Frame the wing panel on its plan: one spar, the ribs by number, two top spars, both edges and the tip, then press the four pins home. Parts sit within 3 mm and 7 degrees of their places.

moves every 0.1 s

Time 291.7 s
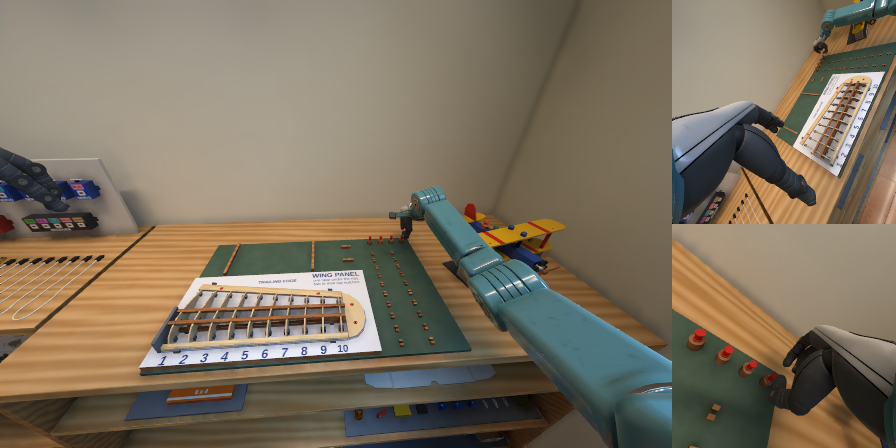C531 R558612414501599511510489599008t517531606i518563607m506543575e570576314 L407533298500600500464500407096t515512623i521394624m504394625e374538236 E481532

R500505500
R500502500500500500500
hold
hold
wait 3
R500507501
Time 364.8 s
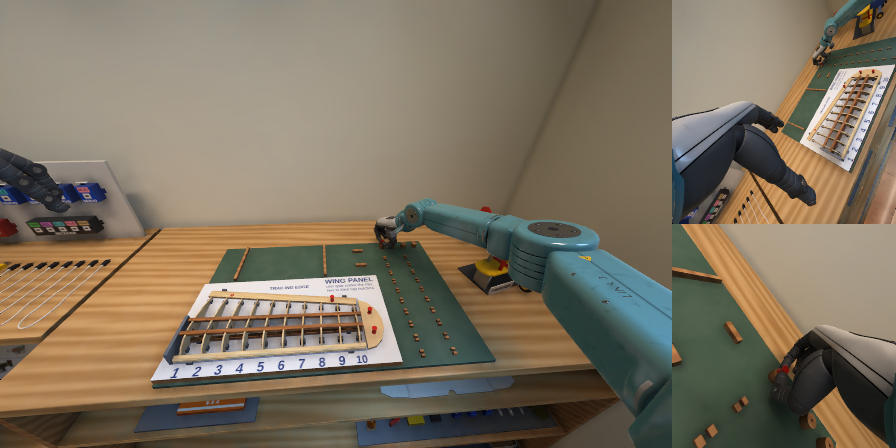C531 R539619407495599509459490591000t518535606i519555607m507543571e580557317 L407533299500600500464500407096t515512623i521394624m504394625e374538236 E481532

Rm500500497
Ri500496499m500500497
Rm500500497
R500499500i501496498m500500497
R500496500e501494500
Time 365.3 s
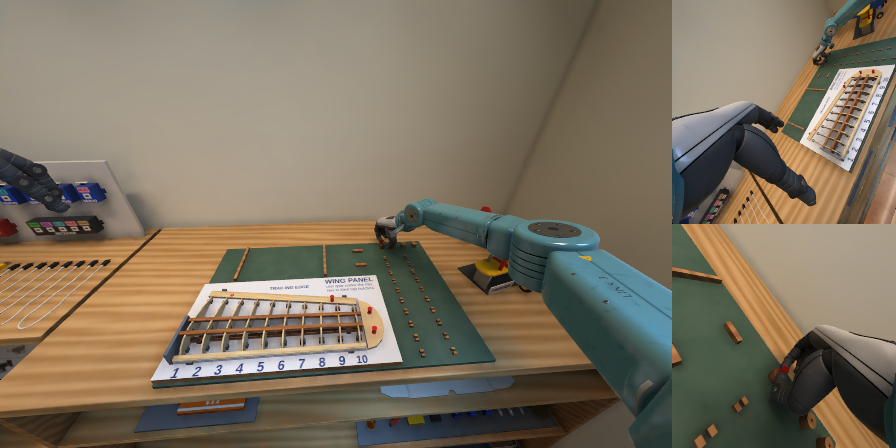C531 R539619407495599509459490591000t518535606i519555608m507543566e580557317 L407533299500600500464500407096t515512623i521394624m504394625e374538236 E481532

R500491500m500500497
R500487500
R498484499
R486484492m500501499
R472486485
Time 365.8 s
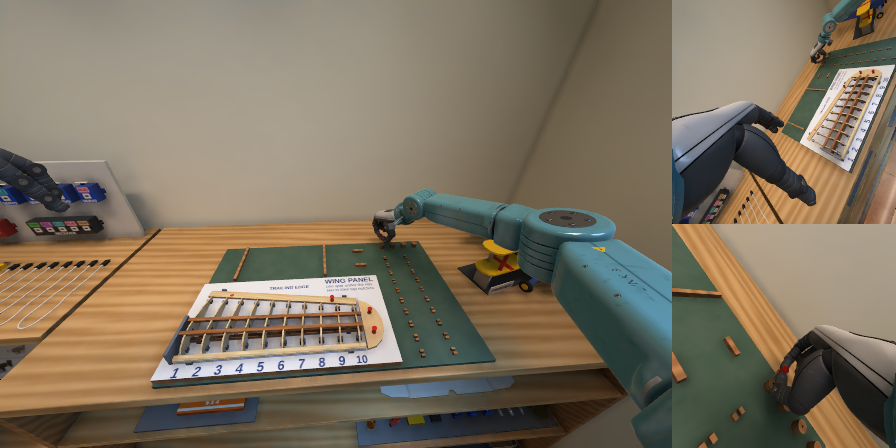C531 R535611405495599509459489591000t518535606i519555608m507544564e582552317 L407533299500600500464500407096t515512623i521394624m504394625e374538236 E481532

R458489478
R450492474499500500500e490486504
R446493472
R446494472499500499500
R445496472
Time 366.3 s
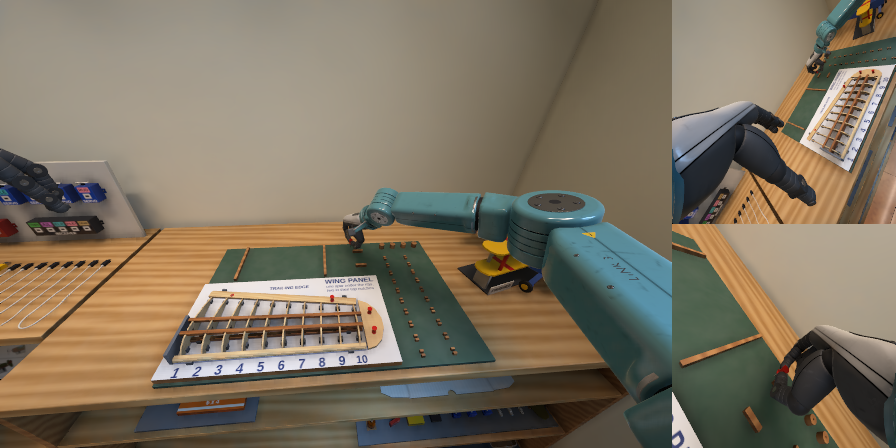C531 R508607391496600509459491591000t518535606i519555608m507544563e576546318 L407533299500600500464500407096t515512623i521394624m504394625e374538236 E481532

R445496472499500500500e472494506
R445497471e468495506
R446497471499500500500e465497505
R446497472e462497503
R446497472499500500500e458497501
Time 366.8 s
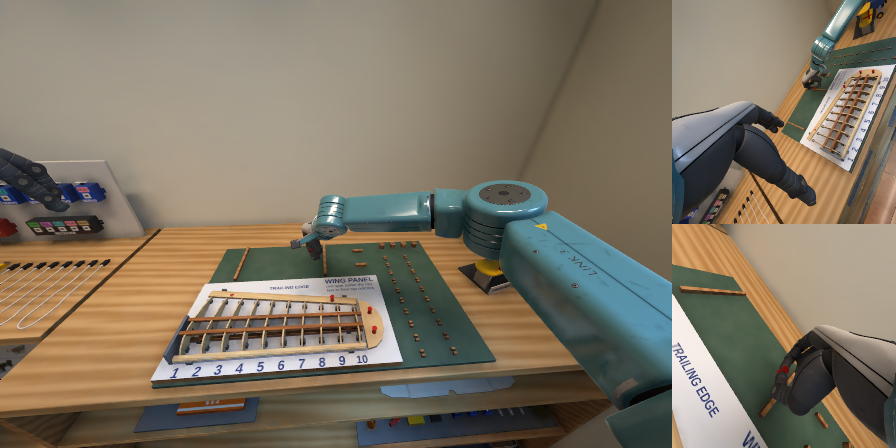C531 R479605375496600507459492591000t518535606i519555608m507544563e559544321 L407533298500600500464500407096t515512623i521394624m504394625e374538236 E481532

R446499471e457499498
R446500471499500500500
R446500472499500499500
R446500472
R446501472499500500500
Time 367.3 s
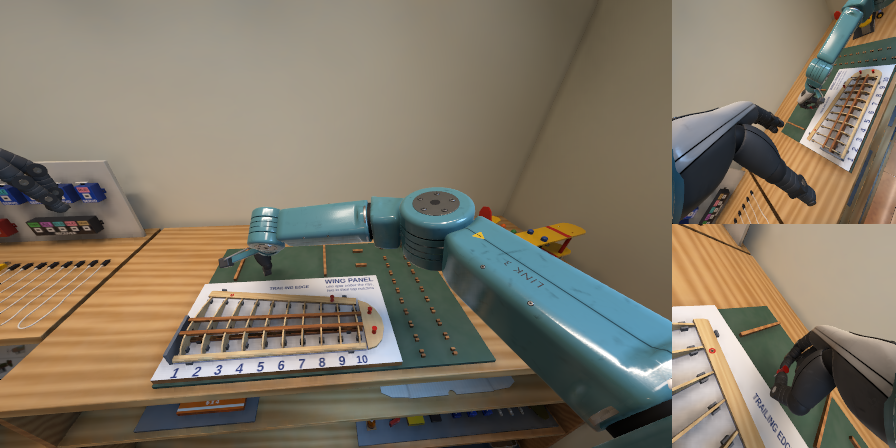C531 R450606360498600506459494591000t518535606i519555608m507544563e534545317 L407533299500600500464500407096t515512623i521394624m504394625e374538236 E481532

R448503473
R456506477e459518480
R467509483e469523482
R483514491500500500500e482522488
R495516497
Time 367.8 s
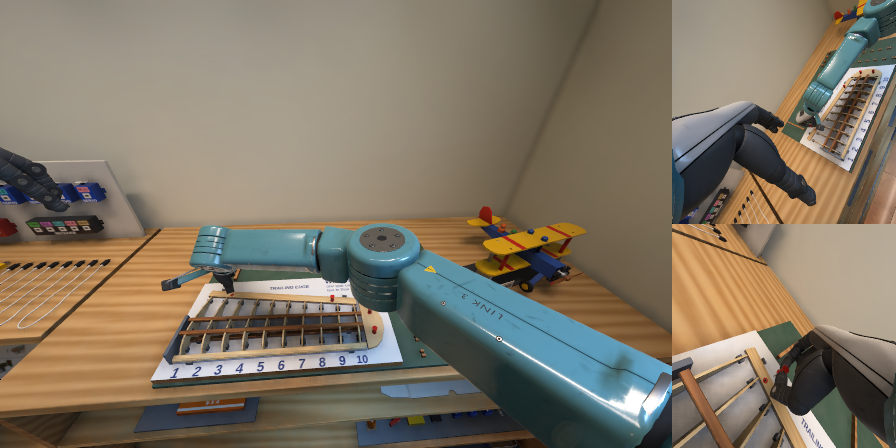C531 R433610351498600504459495591000t518535606i519555608m507544563e515554308 L407533298500600500464500407096t515512623i521394624m504394625e374538236 E481532

R500511500
hold
hold
R500500500
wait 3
R500504500
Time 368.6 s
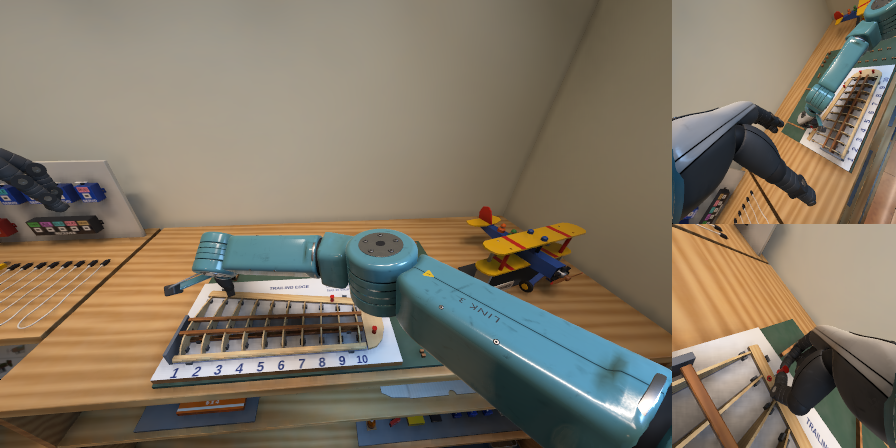C531 R433612351498600505459495591000t518535606i519555608m507544563e515556307 L407533298500600500464500407096t515512623i521394624m504394625e374538236 E481532

R500507499
R500507499
R500505500
R500504500
R500504500
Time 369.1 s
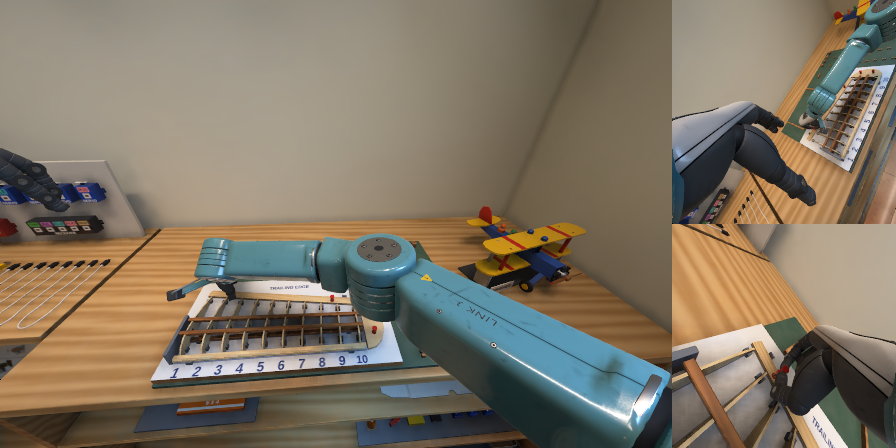C531 R433615351498600505459495591000t518535606i519555608m507544563e514558307 L407533298500600500464500407096t515512623i521394624m504394625e374538236 E481532

hold
hold
hold
Rt501506498i501494496m500501500
R500501499t501507498i501493496
hold
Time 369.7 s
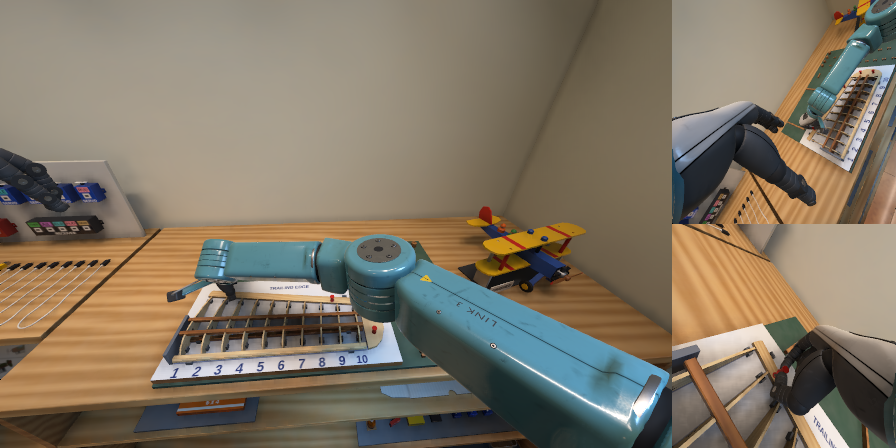C531 R433616350498600505459495591000t518535606i519555608m507545563e514558307 L407533298500600500464500407096t515512623i521394624m504394625e374538236 E481532

R500502500m500500499
R500503500
R500504500
R500504500e501508499
R500504500e501509498
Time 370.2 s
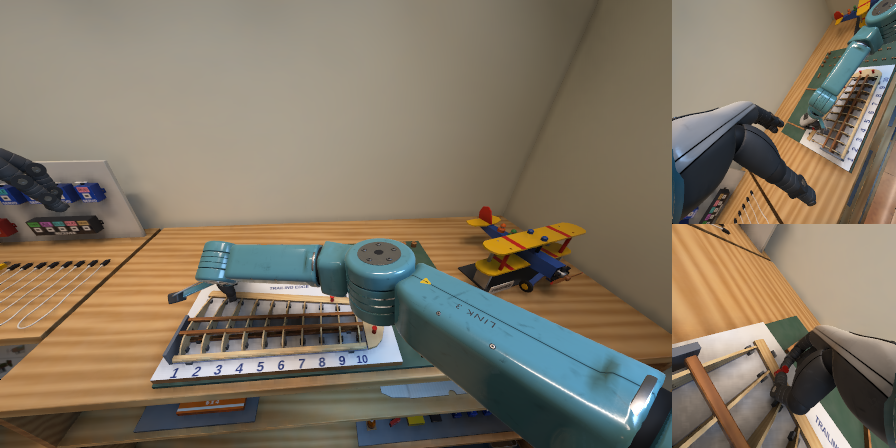C531 R433617351498600505459495591000t518535607i519555608m507545562e514560307 L407533298500600500464500407096t515512623i521394624m504394625e374538236 E481532

R500503500
hold
hold
R500505500t501511495i502490494m500500501
R500508500t501513493i502488492
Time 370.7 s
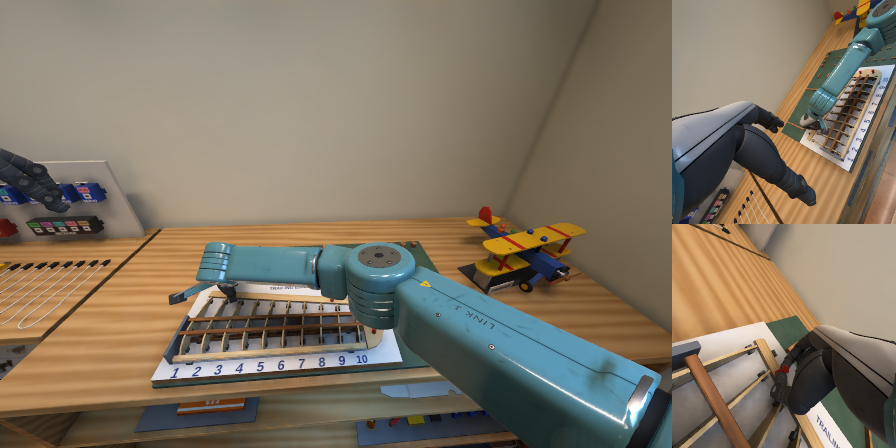C531 R433617351497600505459494591000t518535606i519555608m507545563e514561307 L407533299500600500464500407096t515512623i521394624m504394625e374538236 E481532

R500510500
R500510500t502513493i502488492
hold
hold
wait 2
R501505500t502507497i501494497
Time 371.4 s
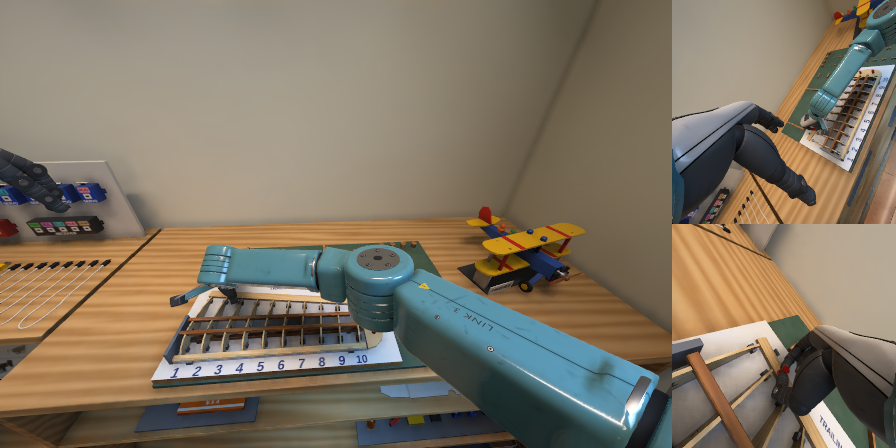C531 R432619351497600505459494591000t516535606i519555607m507545563e514562306 L407533299500600500464500407096t515512623i521394624m504394625e374538236 E481532

R501503500t500500501i500499500
Rt500499500i500501500
Rt500498500i500502500
Rt500496501i500503500
Rt500495502i500503500
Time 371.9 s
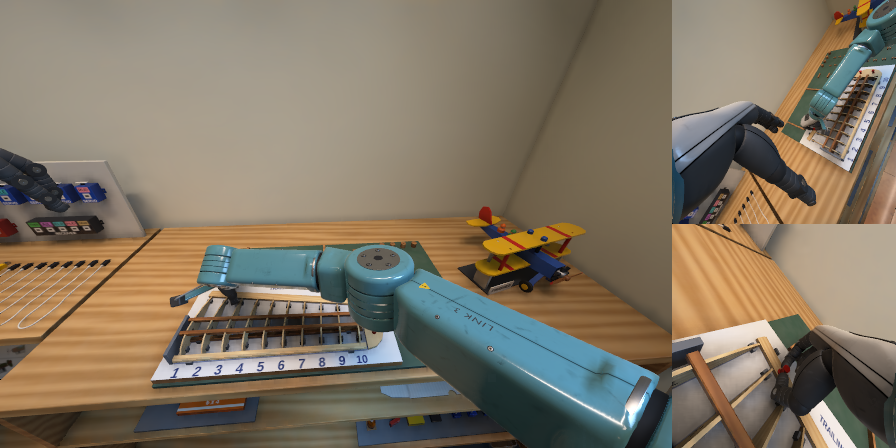C531 R433619351497600505459495591002t516534605i519557607m507545563e514562306 L407533299500600500464500407096t515512623i521394624m504394625e374538236 E481532

Rt499494501i499504500
R500500500t499494502i499504501
R500490500t500488501i499510500m500499505
R502479499501499500500t500483501i498514500m500498507
R514475498500497500500t498487501i498515500m500498508
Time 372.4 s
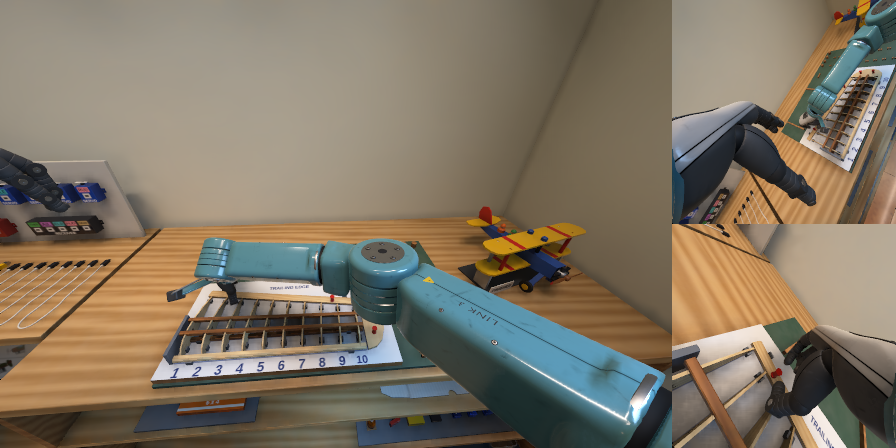C531 R434613350498600506458494591023t516519606i517570607m507543569e516560307 L407533299500600500464500407096t515512623i521394624m504394625e374538236 E481532

R528477496499494500500t500494500m499500506
R543480493499491500500e556489528
R553481491499489500500t501501499m500501502e565488525
R558482489499488499500t501501500e568489518
R558482489499487499500m500500501e566490511
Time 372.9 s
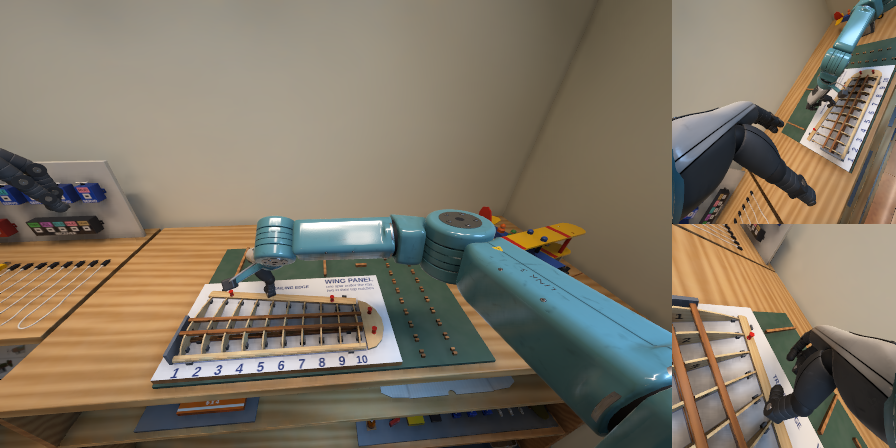C531 R459603346497600504443495582029t516517607i516577607m506544573e544555320 L407533299500600500464500407096t515512623i521394624m504394625e374538236 E481532

R558484489498487499500e565491505
R558485490498487499500e564491498
R558486490498488498500
R558486489498488498500
R559487489499487499500
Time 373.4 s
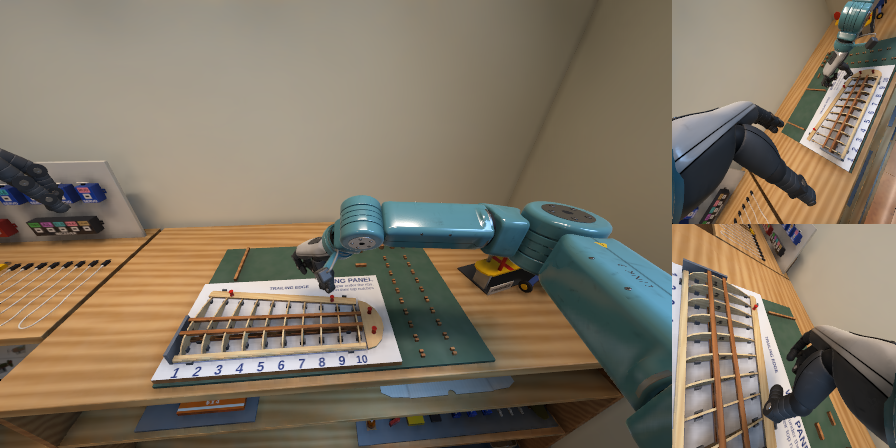C531 R490595340498600502426497567028t516517607i516577607m506544574e579550318 L407533299500600500464500407096t515512623i521394624m504394625e374538236 E481532

R559488490499487499500
R559488489499487499500
R558489489498488499500
R550492491498489499500
R541496493499491499500
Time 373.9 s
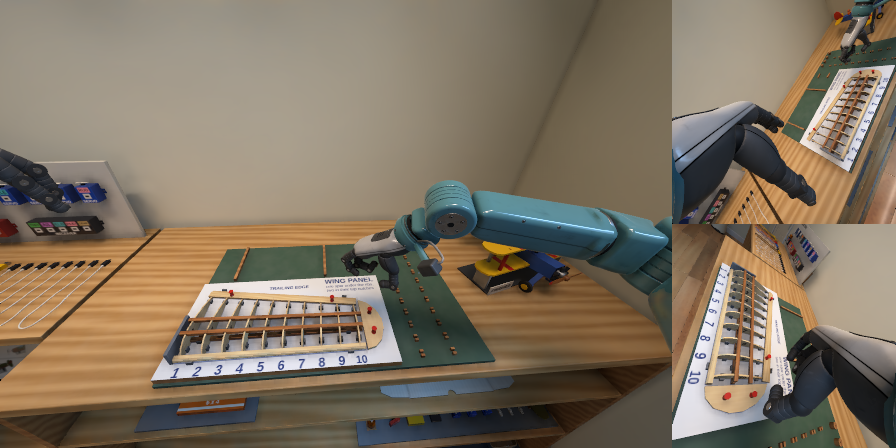C531 R519590335499600500413499549028t516517607i516577607m506544574e607548302 L407533299500600500464500407096t515512623i521394624m504394625e374538236 E481532

R531500495500493499500
R523503496499495499500
R513503498
hold
R500500500500500500500
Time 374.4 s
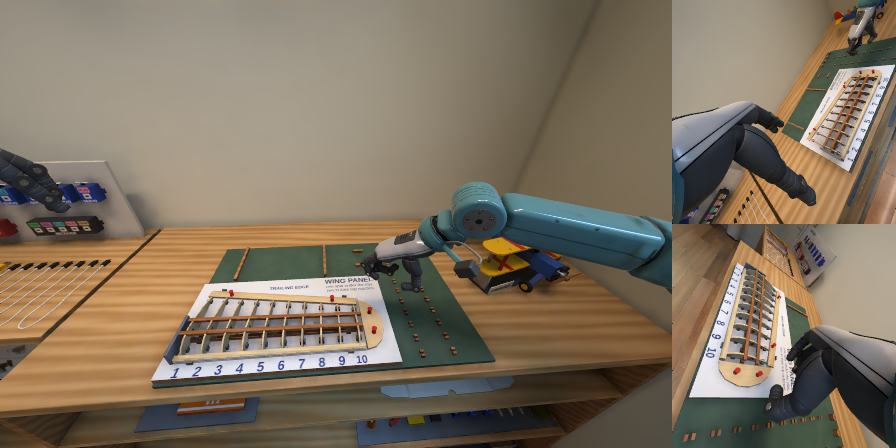C531 R527591333500600500410500544028t516517607i516577607m506544574e615548294 L407533299500600500464500407096t515512623i521394624m504394625e374538236 E481532

hold
R500500500
hold
hold
hold
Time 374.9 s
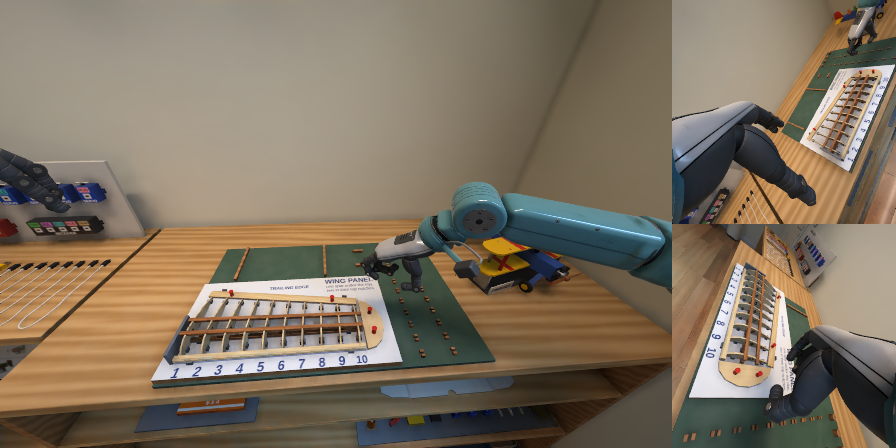C531 R527591333500600500410500544028t516517607i516577607m506544574e615548294 L407533299500600500464500407096t515512623i521394624m504394625e374538236 E481532

hold
hold
hold
hold
hold
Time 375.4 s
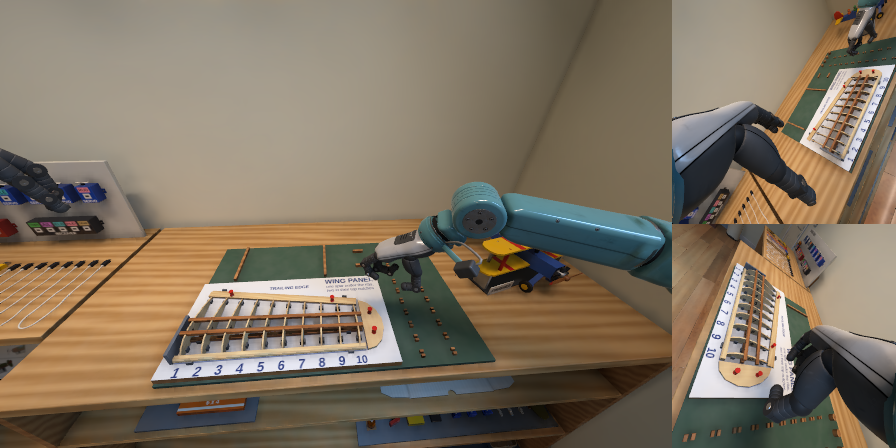C531 R527591333500600500410500544028t516517607i516577607m506544574e615548294 L407533299500600500464500407096t515512623i521394624m504394625e374538236 E481532

done
